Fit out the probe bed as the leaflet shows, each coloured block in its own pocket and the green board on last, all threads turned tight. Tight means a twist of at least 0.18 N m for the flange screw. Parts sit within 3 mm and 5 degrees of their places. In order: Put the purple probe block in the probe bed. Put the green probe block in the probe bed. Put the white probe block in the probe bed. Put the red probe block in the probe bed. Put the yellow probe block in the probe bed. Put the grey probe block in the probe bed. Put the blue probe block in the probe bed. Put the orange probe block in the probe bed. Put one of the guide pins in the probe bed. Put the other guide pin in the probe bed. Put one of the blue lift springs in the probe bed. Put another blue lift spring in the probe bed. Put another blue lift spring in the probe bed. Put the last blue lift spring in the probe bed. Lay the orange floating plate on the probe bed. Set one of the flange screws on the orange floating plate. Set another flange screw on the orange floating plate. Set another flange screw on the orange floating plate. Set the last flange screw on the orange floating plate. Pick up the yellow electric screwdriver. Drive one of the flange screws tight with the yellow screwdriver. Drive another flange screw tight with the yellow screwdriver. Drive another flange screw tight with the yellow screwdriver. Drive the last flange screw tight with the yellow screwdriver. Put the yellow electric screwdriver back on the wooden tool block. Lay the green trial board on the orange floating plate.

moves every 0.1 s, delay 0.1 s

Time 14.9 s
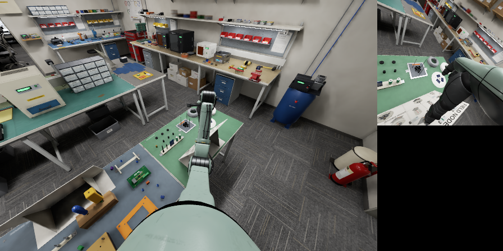C544 R521641418500600500501500600083t520487647i520625648m508552589r487548580e515631316 E500545

B500500560
R499500500 B500500563
B500500565
B500500566
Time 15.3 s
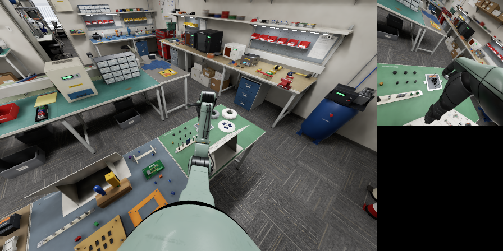C544 R521641418500600500501500600083t520487647i520625648m508552589r487548580e515631317 E500545

B500500567
B500500566
B500500565
B500500564
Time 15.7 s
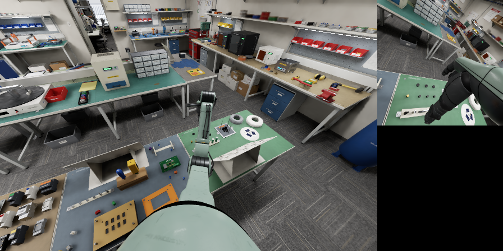C544 R521641418500600500501500600083t520487647i520625648m508552589r487548580e515631316 E500545

B500500562
B500500559
B500500555
B500500551
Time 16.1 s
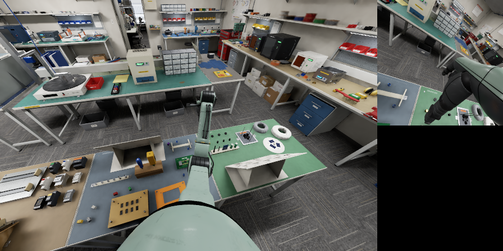C544 R521641418500600500501500600083t520487647i520625648m508552589r487548580e513631317 E500545

B500500547
B500500542
R501500499 B500500536
B500500529
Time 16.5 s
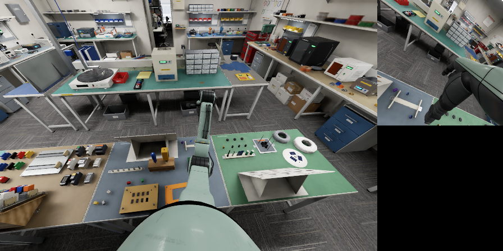C544 R521641418500600500501500600083t520487647i520625648m508552589r487548580e514631317 E500545

B500500523
R501499500 B500500516
R502499500 B500500509
R502500500
